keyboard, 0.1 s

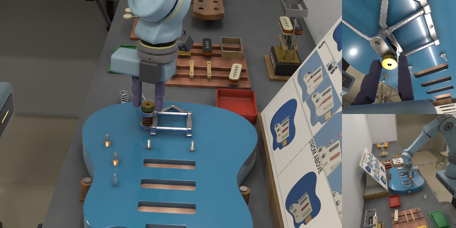R -9 485 876, -1 100 0, 94 1 -33, 28. Base. Camera 583, 2 50 87, 100 -4 0

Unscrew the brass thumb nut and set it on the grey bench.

> a2 s2 e12
